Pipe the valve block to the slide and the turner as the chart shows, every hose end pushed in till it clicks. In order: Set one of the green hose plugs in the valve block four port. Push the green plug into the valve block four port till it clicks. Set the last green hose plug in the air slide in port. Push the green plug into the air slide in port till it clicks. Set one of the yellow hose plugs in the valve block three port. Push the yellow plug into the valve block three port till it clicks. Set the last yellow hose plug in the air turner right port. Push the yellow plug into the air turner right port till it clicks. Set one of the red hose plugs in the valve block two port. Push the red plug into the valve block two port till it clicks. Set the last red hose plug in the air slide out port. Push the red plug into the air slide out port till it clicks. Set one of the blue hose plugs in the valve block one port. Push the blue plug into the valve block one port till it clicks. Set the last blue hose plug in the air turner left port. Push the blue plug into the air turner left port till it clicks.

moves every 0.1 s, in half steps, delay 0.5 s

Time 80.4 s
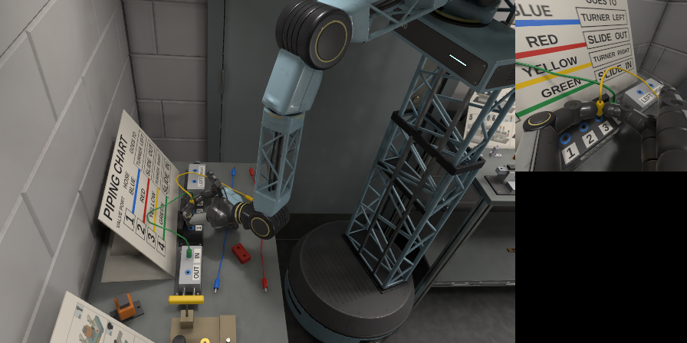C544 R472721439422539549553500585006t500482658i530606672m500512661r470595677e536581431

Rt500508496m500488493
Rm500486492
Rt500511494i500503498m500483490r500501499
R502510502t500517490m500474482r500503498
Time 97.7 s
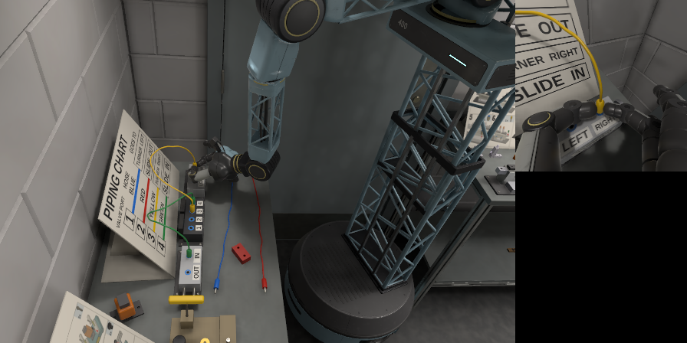C544 R468725484423549540546500589009t500481658i530597675m500513661r470596676e524575450

R495480503i500508493r500511491
R493472505i500505495r500508494
R493474505t500501500i500503497r500504497
R493482503r500502499
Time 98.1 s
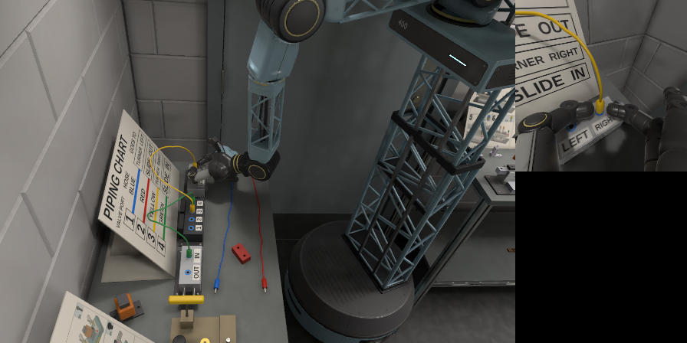C544 R468725484423549540546500589019t500477658i530613667m500519660r470611668e524575450

hold
hold
hold
Rt500504500m500496500
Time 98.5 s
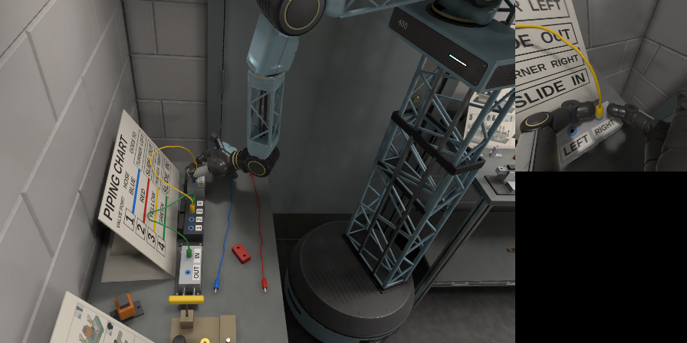C544 R467721485423549540546500589017t500479658i530623658m500519660r470624657e524572450

Rt500505500m500495500
hold
Rt500504500m500495500
Rt500504500m500495500
Rm500495500
Rt500504500m500495500
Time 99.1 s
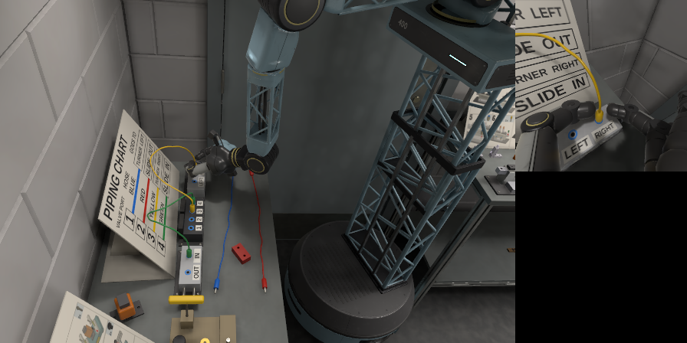C544 R467719485423549540546500589016t500480658i530624657m500518660r470625657e524570450

Rt500504500m500495500
Rt500505500m500495500
Rt500500499m500497499
Rt500507496i500498502m500490494r500499501
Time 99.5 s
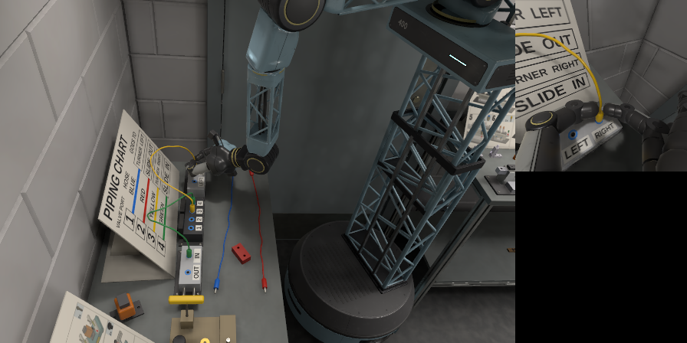C544 R467719485423549540546500589004t500485658i530624657m500512660r470625657e524570450

Rt500514490i500495504m500478485r500496504
Rt500521485i500493506m500469476r500492507
Ri500492506r500492507
R502504500t500516490i500492506m500476483r500492506
R500510500t500514492i500492506m500479486r500491507
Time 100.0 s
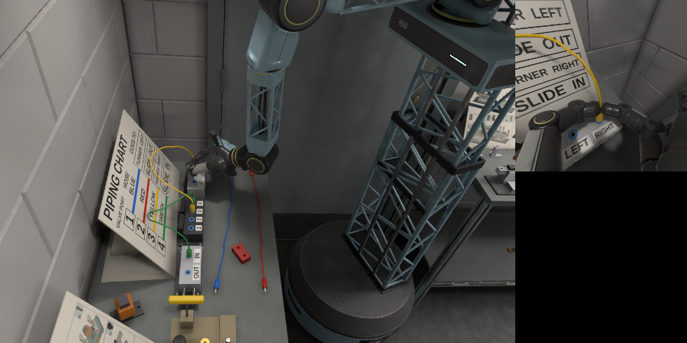C544 R467719485423549540546500589000t500487660i530624657m500510662r470625657e524570450

R500516500t500514491i500492505m500478485r500492505
R502522500t500516489i500492505m500475482r500492505
R504526501t500518487i500492505m500472478
R504526503t500519487i500492505m500471478r500493504
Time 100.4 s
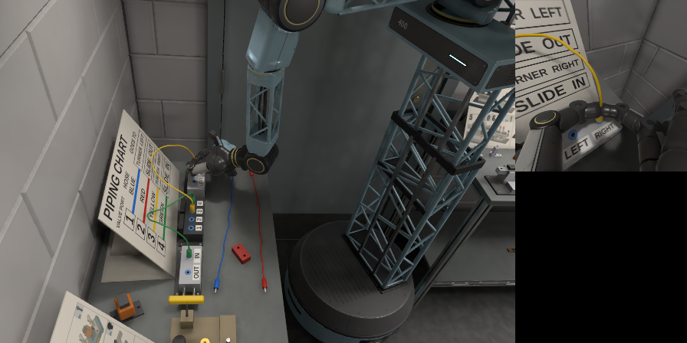C544 R467719485423549540546500589000t500490657i530618662m500505658r470618663e524570450

R504524501i500492504r500493504
Ri500491504
Ri500493503r500496502
hold
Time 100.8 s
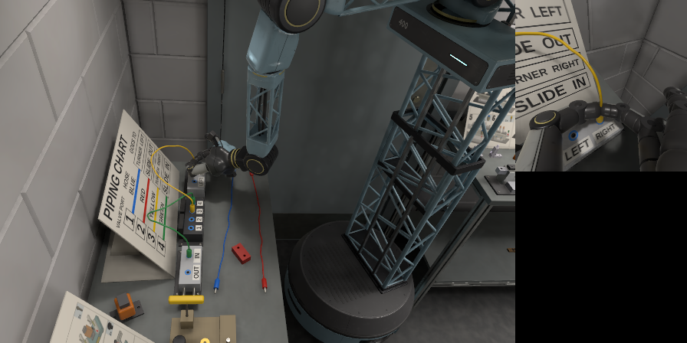C544 R466720485423549540546501589000t500490657i530608669m500506659r470608670e524571451

Rr500498501
R504514501t500515490i500504499m500476483r500503498
R502500500t500503497i500514493m500492494r500514491
R509492495t500492500i500522487m500508500r500516490
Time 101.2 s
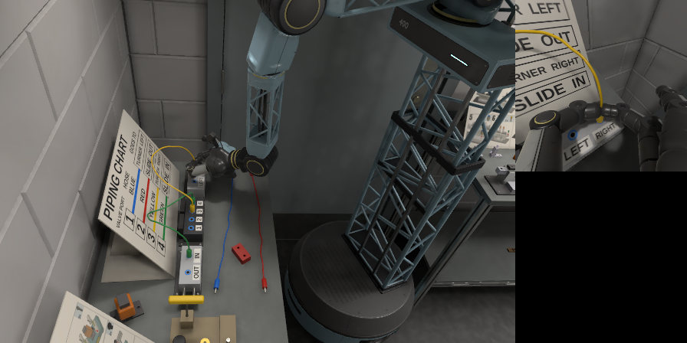C544 R466721485422549540546501589000t500490656i530599674m500506658r470601674e524572451

R522484489t500490502i500516490m500512502r500516489
R543464485500498498500t500489502i500516489m500514502r500514489e510464473
R564440482501498496500t500498501i500511491m500505501r500511491e511436469
R571434471498494488500t500498500m500502500
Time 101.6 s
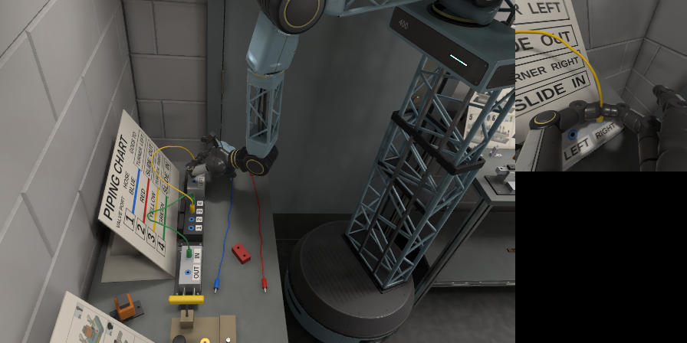C544 R466721485423549540546501589000t500490657i530597675m500506658r470600674e524572451

R574442455496490477500t500497500m500502500
R567460436493492468500t500495500m500504500
R562480417489494466500
R554494405483500467500
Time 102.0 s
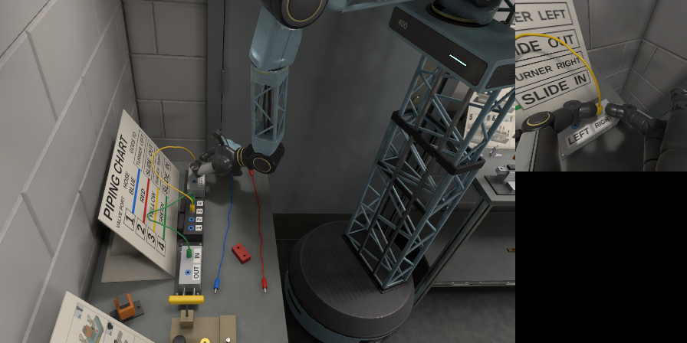C544 R472716482423550539545500589015t500480658i530619662m500518660r470619661e524567449

R550500405477506466500e509436509
R545504410473512465500e506444515
R543506412471518467500e500454522
R540506415471522467500
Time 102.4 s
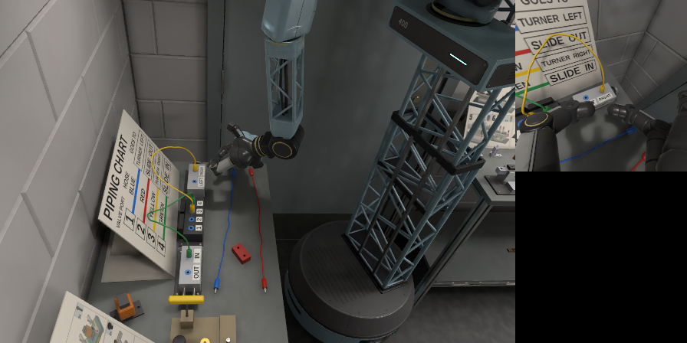C544 R487706471431564533540497592020t500477658i530624657m500521660r470624657e527548445

R535508419469524467500
R533508422469526469500
R532508426468528471500
R530508426468530471500
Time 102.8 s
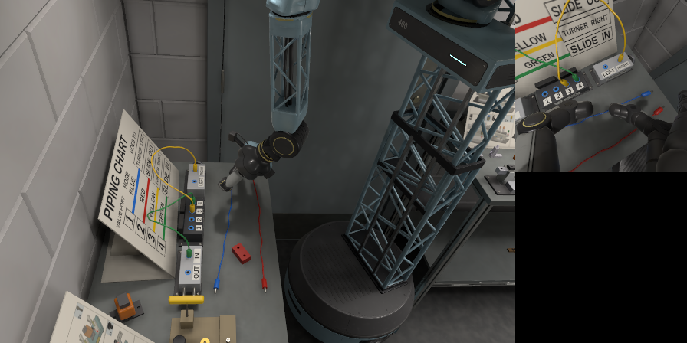C544 R498706452448582524545502589023t500476658i530624657m500522660r470624657e529535446

R530508428468530471500
R529508430468530471500
R529508430468532473500
R528510429468534475500
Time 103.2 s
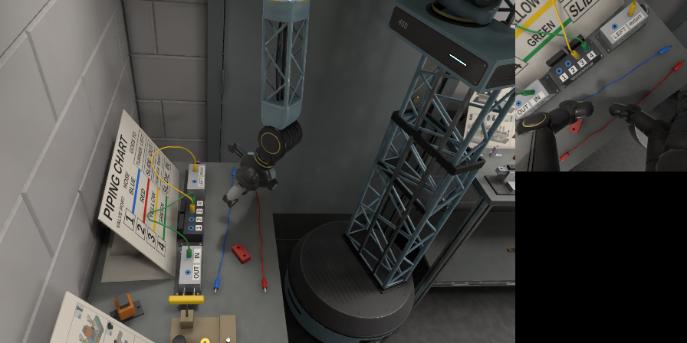C544 R506708435471595513561509578023t500476658i530624657m500522660r470624657e528530451

R527512429467534477500
R529514430467534477500e478540535
R532516428467534479500e505524470
R534520424469536481500e527520417
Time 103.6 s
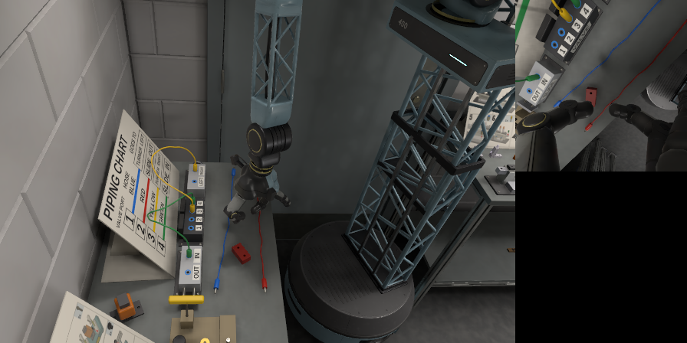C544 R513710420491599496579510561023t500476658i530624657m500522660r470624657e526530455

R535526421470536485500e533526408
R527540431473534490500e526548423
R518558450477532492500e517568442
R509560469483522495500e510570461
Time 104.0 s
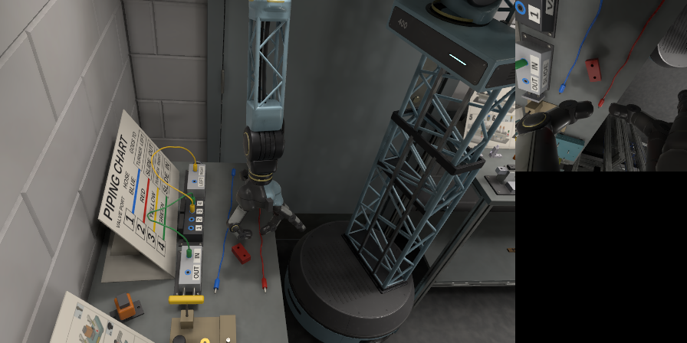C544 R519713405503597475593506537023t500476658i530624657m500522660r470624657e522536462

R504550486490512498500e503556482
R501530496
hold
R498502502
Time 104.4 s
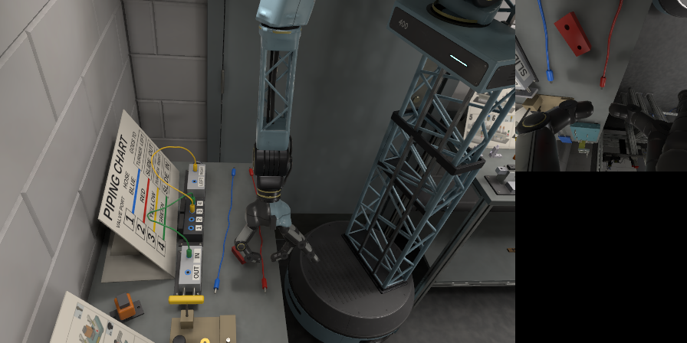C544 R526719390504590456599501512023t500476658i530624657m500522660r470624657e527543446

hold
hold
R500508500
R502520500500496500500
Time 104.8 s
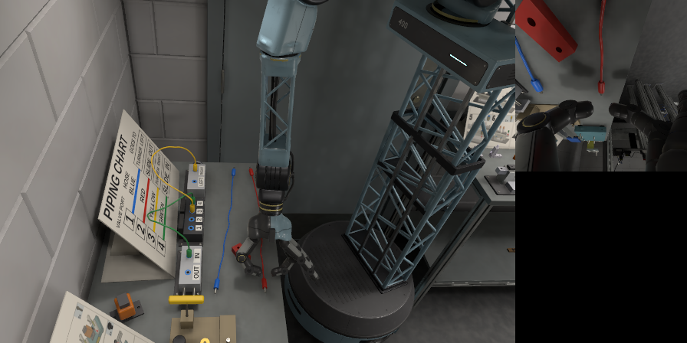C544 R527728387502587450600500504024t500476658i530624657m500522660r470624657e528554442

R502530500500492500500
R500532500500492500500
R500530500500494500500
R502530498
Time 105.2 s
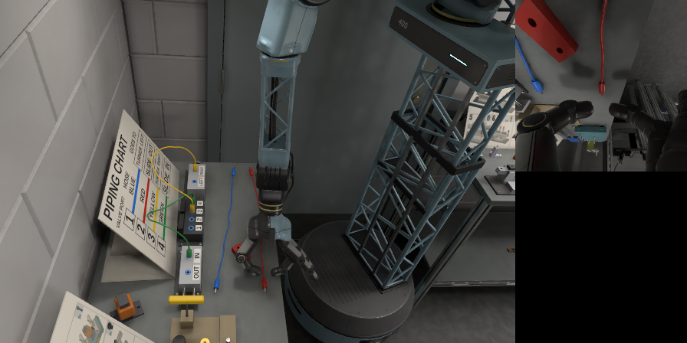C544 R527728387502587450600500504024t500476658i530624657m500522660r470624657e528555441

R500526498
R502522500
R500514502
hold
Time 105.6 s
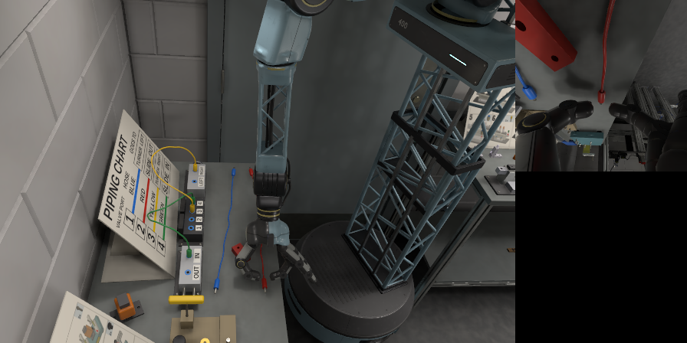C544 R527735387504587451600500509024t500476658i530624657m500522660r470624657e527560443

hold
Rt500503500m500498500
Rt500506500m500495500
hold
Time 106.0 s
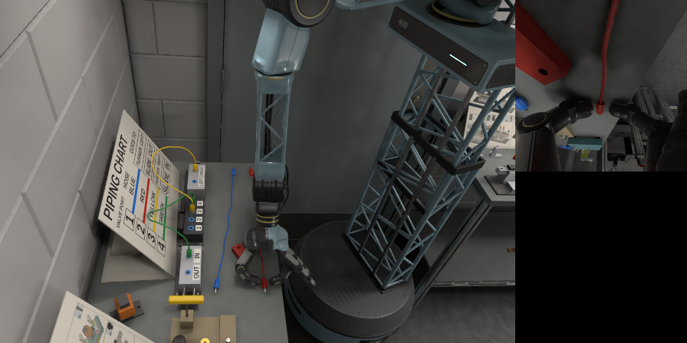C544 R527740386504587450600500509023t500476657i530624657m500522660r470624657e527566444

Rt500504501m500496501
Rt500502501m500496501
Rt500502501m500496501
Rt500502501m500496501
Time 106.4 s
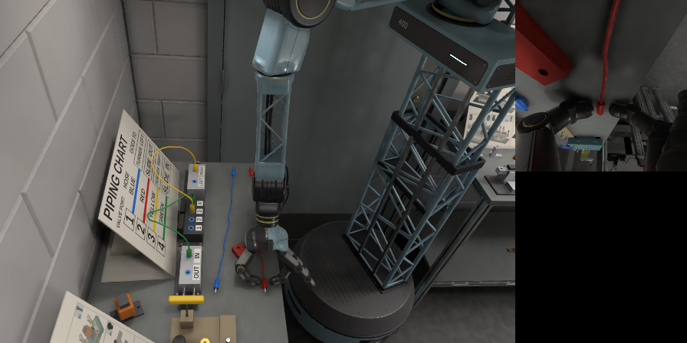C544 R527740387504587450600501509021t500477657i530624657m500522660r470624657e527566443

Rt500498500m500500501
Rt500502499i500497503m500494497r500497503
Rt500506496i500494505m500488493r500495505
R500502500t500509495i500493506m500485491r500493506
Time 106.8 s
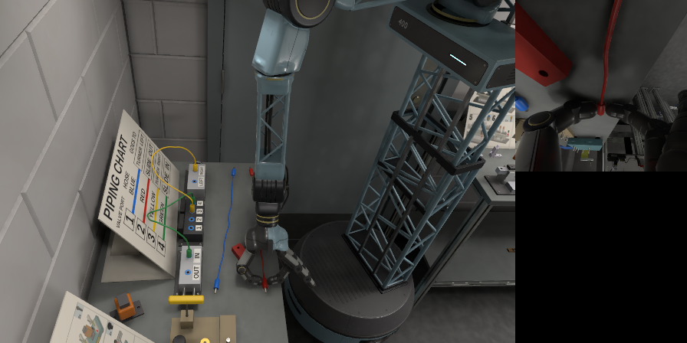C544 R527740387504587451600500509011t500482657i530624657m500516660r470624657e527566444

R502496500i500492506r500492506
R502488500t500510496i500492506m500485492r500492506
R500478500t500507497i500492506m500490495r500492506
R498466500502498500500t500504499i500492505m500494498r500492505
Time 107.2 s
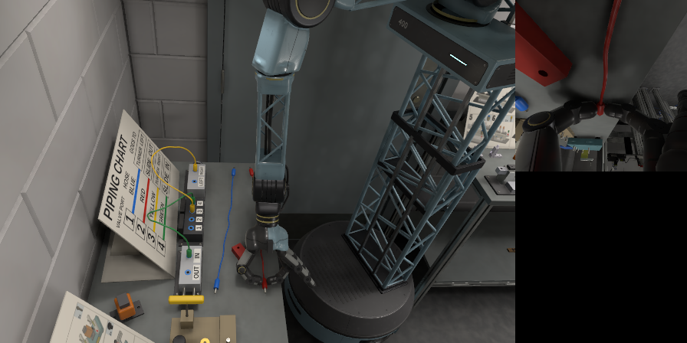C544 R527740387504587451600500509008t500482657i530623658m500514659r470623658e527566443

R498442502507492505500i500492505m500493497r500492505
R495424503513484508500i500492505r500492505
R489420508520478513500t500504498i500492505m500492496r500492505
R479432519528474517500t500505497i500492504m500491495r500492504
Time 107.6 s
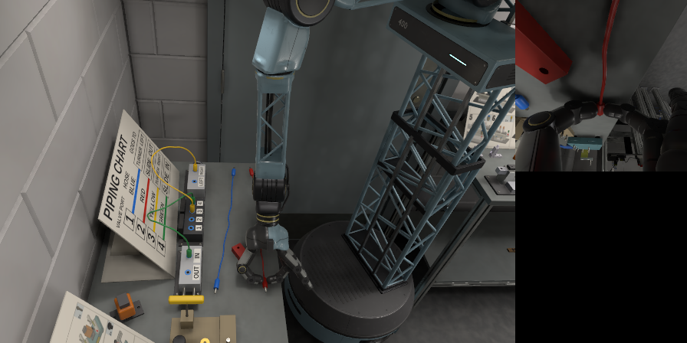C544 R527738387504587451600500509007t500483657i530614665m500513659r470614665e527566443

R470446525531472519500t500506497i500493503m500489494
R463458529531474519500t500507496i500495502m500488493
R460468532533476520500t500508495i500496502m500486492r500496502
R456474535535478522500t500509495m500485491
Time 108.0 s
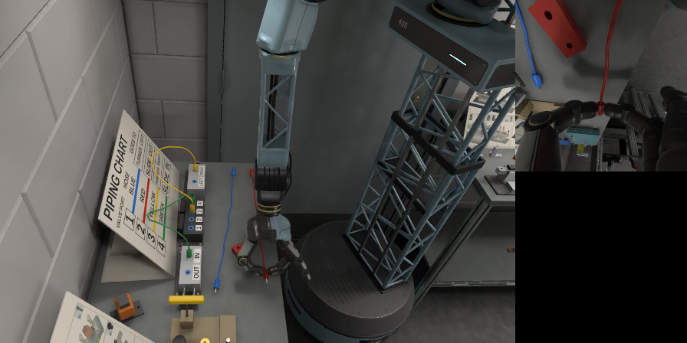C544 R526726387504590456598504517007t500483657i530605671m500513660r470605671e528553441

R458480536535480524500
R458482532535480524500t500510495m500483491
R460484532535480524500
R456486535535482524500
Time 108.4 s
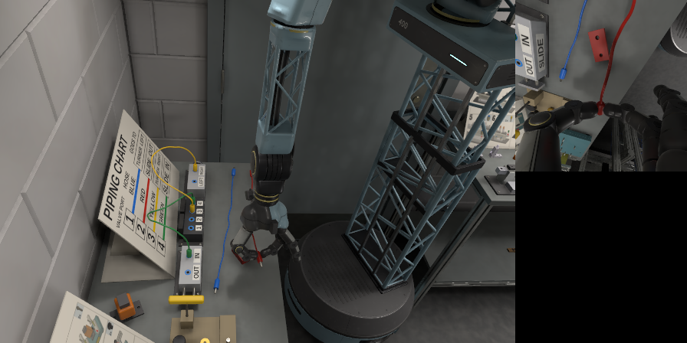C544 R520715393498597476592511537007t500483657i530597675m500513660r470598675e534537435

R458488536535482524500
R458490534536482526500
R458490532536482526500
R456490533536482528500
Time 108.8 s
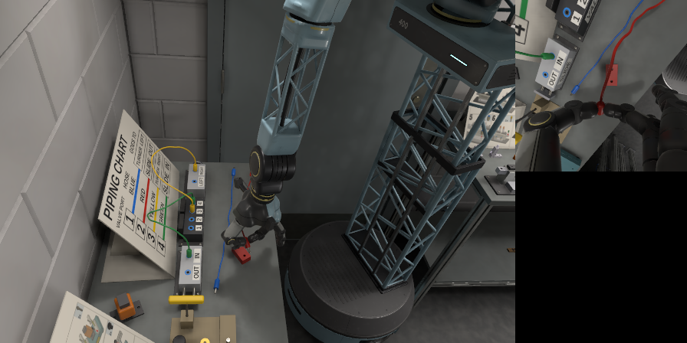C544 R511711401484599498583514553007t500483657i530594676m500513660r470595677e542532426

R454492537534482528500
R454494537534482528500
R451494539534484530500
R449496542533486532500
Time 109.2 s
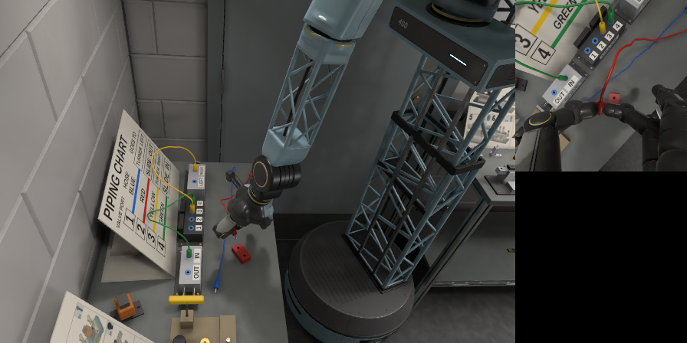C544 R502709408468593518573512567006t500483658i530594676m500513660r470595677e552533414

R442502543533486534500
R438510545531488533500
R440528543526492530500
R445542540520496526500
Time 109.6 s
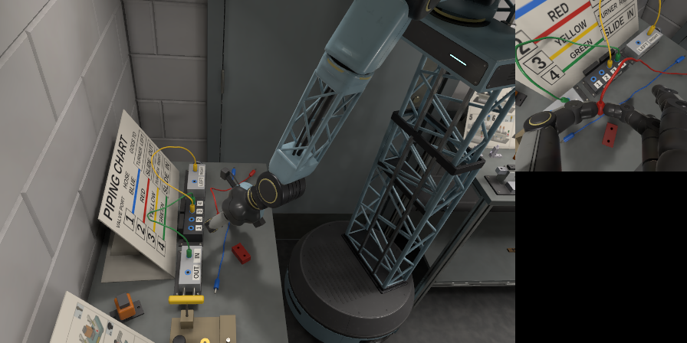C544 R492706416449579533562507578006t500483658i530594676m500513660r470595677e562541403

R459544528512498516500
R475534516e499556506
R489516508
hold
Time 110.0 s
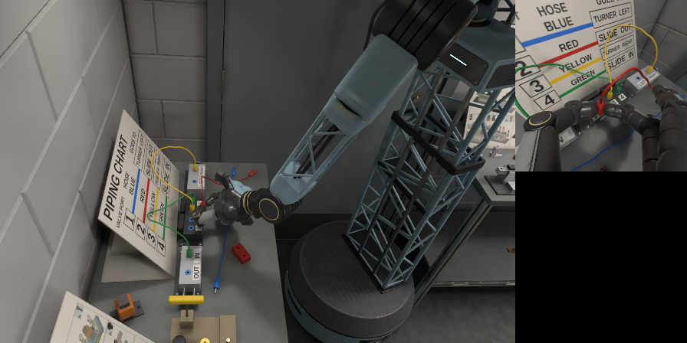C544 R480707426431558543554501584006t500483658i530594676m500513660r470595677e570557395

Rt500508496m500488493r500499500
Rt500505498i500499500m500493496
hold
R500504500
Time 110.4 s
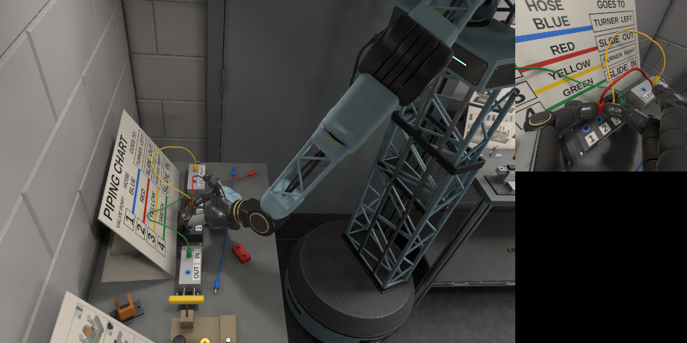C544 R472714431426548546553500585006t500483658i530594676m500513660r470595677e569574396

R498520500502500500500t500505497i500501500r500501500
R498534500504500503500
R498534500
R500524500
R500514500
